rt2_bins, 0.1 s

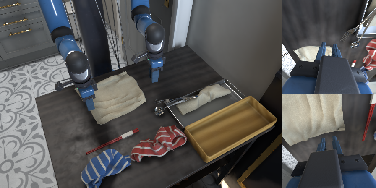R 510 -225 76, 5 -1 -100, 100 -1 5, 24. L 509 82 92, 5 -1 -100, 97 -22 5, 24. Base. Camera 1106 -290 790, -58 30 -76, 46 89 -1

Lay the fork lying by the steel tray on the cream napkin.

0 144 130 126 128 130 128 191 143 136 129 129 130 116 191 128 128 128
